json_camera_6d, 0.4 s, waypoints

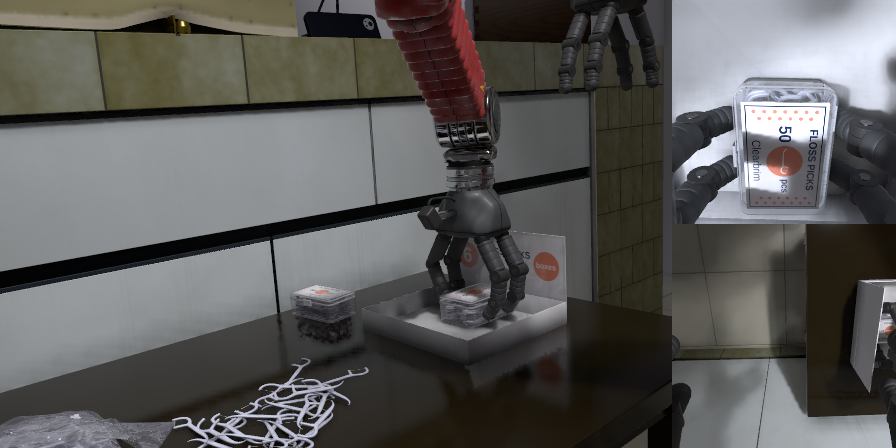R 367 -191 800, 8 98 15, -81 16 -57, 126, tips 18 -74 147, 18 74 147, -18 74 147, -18 -74 147. L 183 101 781, 8 98 15, -60 -7 80, 55, tips 18 35 146, 18 -36 147, -18 -36 147, -18 35 146. Camera 260, -8 -98 -15
{"right": {"position": [0.367, -0.191, 0.800], "rotation": [0.582, 0.076, -0.810, -0.809, 0.157, -0.566], "gripper": 0.126, "thumb": [0.018, -0.074, 0.147], "index": [0.018, 0.074, 0.147], "middle": [-0.018, 0.074, 0.147], "ring": [-0.018, -0.074, 0.147]}, "left": {"position": [0.183, 0.101, 0.781], "rotation": [-0.797, 0.157, -0.583, -0.598, -0.074, 0.798], "gripper": 0.055, "thumb": [0.018, 0.035, 0.146], "index": [0.018, -0.036, 0.147], "middle": [-0.018, -0.036, 0.147], "ring": [-0.018, 0.035, 0.146]}}

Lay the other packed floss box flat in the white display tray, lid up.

{"right": {"position": [0.367, -0.191, 0.800], "rotation": [0.582, 0.077, -0.810, -0.809, 0.157, -0.566], "gripper": 0.126, "thumb": [0.018, -0.074, 0.147], "index": [0.018, 0.074, 0.147], "middle": [-0.018, 0.074, 0.147], "ring": [-0.018, -0.074, 0.147]}, "left": {"position": [0.183, 0.101, 0.781], "rotation": [-0.798, 0.157, -0.582, -0.598, -0.074, 0.798], "gripper": 0.069, "thumb": [0.018, 0.043, 0.146], "index": [0.018, -0.043, 0.147], "middle": [-0.018, -0.043, 0.147], "ring": [-0.018, 0.044, 0.147]}}
